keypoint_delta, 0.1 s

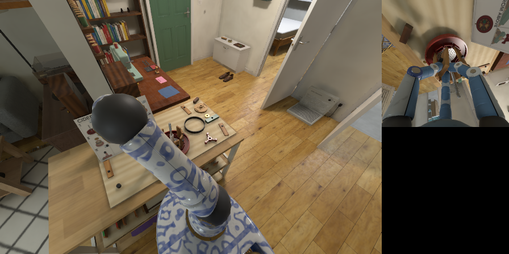R -230 629 467, 23 93 28, 17 -32 93, 9, tips 0 -14 147, 10 7 146, -10 7 146. Base. Camera 855, 0 75 66, 100 0 0

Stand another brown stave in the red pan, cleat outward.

R500494523492501495499509474t500514492i496491496m504491496 B500500500
